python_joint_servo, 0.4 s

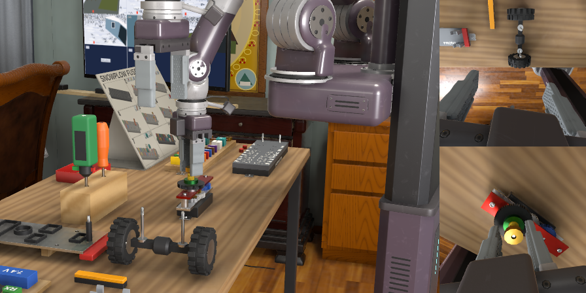R joints -53 39 42 70 1 29 -6, 313 155 107, 0 0 -100, 85 -52 -1, 35. L joints 62 1 25 114 -1 41 -62, 200 460 315, -1 0 -100, 0 -100 0, 92. Torso joints 833. Base. Camera -332 1338 461, 43 -88 -22, -90 -44 2
right.servo_j([-0.931, 0.678, 0.734, 1.218, 0.014, 0.509, -0.102])
right.gripper.move(0.035)
left.servo_j([1.090, 0.014, 0.435, 1.986, -0.010, 0.712, -1.082])
left.gripper.move(0.092)
torso.move(0.833)
base.move(0.000, 0.000, 0.000)

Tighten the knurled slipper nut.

right.servo_j([-0.932, 0.662, 0.765, 1.196, 0.007, 0.514, -0.935])
left.servo_j([1.090, 0.022, 0.423, 1.993, -0.010, 0.709, -1.082])
